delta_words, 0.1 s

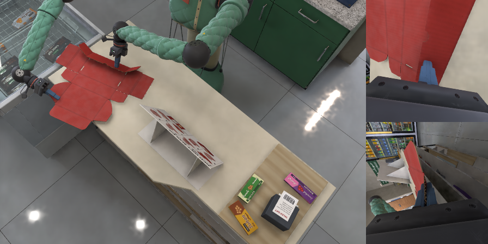R -585 1477 821, 81 42 -41, -41 90 10, 3. L -291 1459 1028, -19 89 -42, 37 46 81, 0. Base. Camera 1499, 5 90 43, 100 -5 0

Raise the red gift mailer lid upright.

R right 4 up 38 away 9 tipnear 11 tipleft 5 close 3 L down 5 tipaway 0 B500500500
